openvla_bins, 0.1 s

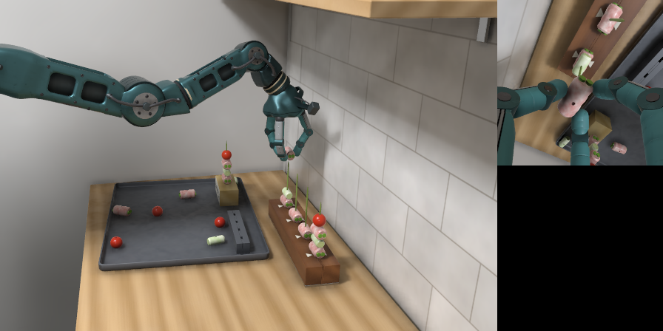R 89 -32 1244, 7 93 36, -98 14 -16, 29, tips 0 -23 152, 20 11 152, -20 11 152. Base. Camera 587, 1 -94 -35

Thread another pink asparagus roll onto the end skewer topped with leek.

128 129 128 128 128 128 24 128 128 128 128 128 128 128 128 128 128 128 128
